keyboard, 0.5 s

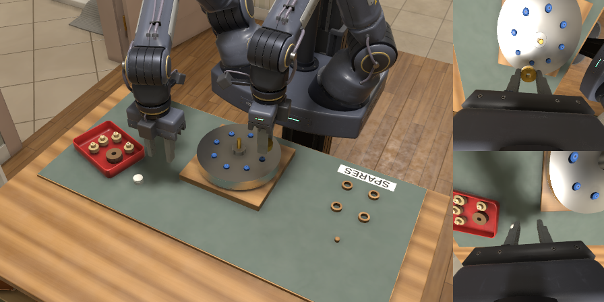R -147 735 771, 0 100 1, 91 0 -42, 35. L 76 701 767, 0 100 0, 32 0 95, 31. Base. Camera 822, -1 69 73, 100 1 0

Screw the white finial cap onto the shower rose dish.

R> a50 f20 s9 e5 L> a27 r12 w35 q37 x31
